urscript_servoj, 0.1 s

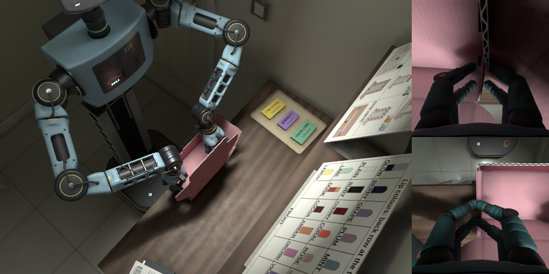R joints 62 36 -88 102 65 -81 -23, 416 -107 927, 0 0 -100, -1 100 0, 0, tips 19 -10 132, 19 0 128, -19 -1 128, -19 -11 132. L joints 83 31 -125 107 39 -57 12, 456 113 894, 43 -1 -90, 0 100 -1, 14, tips 18 15 131, 19 -15 131, -19 -15 131, -19 15 131. Torso joints 829. Base. Camera 804 -363 2151, -31 34 -89, 76 65 -1
servoj([1.0875, 0.6313, -1.5390, 1.7855, 1.1325, -1.4068, -0.3931]) # right
rq_move(255) # right
set_thumb([0.019, -0.010, 0.132]) # right
set_index([0.019, 0.000, 0.128]) # right
set_middle([-0.019, -0.001, 0.128]) # right
set_ring([-0.019, -0.011, 0.132]) # right
servoj([1.4431, 0.5390, -2.1733, 1.8725, 0.6887, -0.9990, 0.2032]) # left
rq_move(224) # left
set_thumb([0.018, 0.015, 0.131]) # left
set_index([0.019, -0.015, 0.131]) # left
set_middle([-0.019, -0.015, 0.131]) # left
set_ring([-0.019, 0.015, 0.131]) # left
set_torso([0.829])
set_base([0.000, 0.000, 0.0000])

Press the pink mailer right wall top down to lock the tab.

servoj([1.0732, 0.6240, -1.5502, 1.7577, 1.1209, -1.3879, -0.4026]) # right
set_thumb([0.019, -0.001, 0.129]) # right
set_index([0.019, -0.005, 0.127]) # right
set_middle([-0.019, -0.005, 0.128]) # right
set_ring([-0.019, 0.002, 0.127]) # right
servoj([1.5041, 0.5769, -2.1601, 1.9674, 0.7486, -1.0485, 0.1761]) # left
rq_move(215) # left
set_thumb([0.019, 0.017, 0.131]) # left
set_index([0.019, -0.018, 0.131]) # left
set_middle([-0.019, -0.018, 0.131]) # left
set_ring([-0.019, 0.018, 0.131]) # left
set_torso([0.828])
set_base([0.000, 0.000, 0.0002])
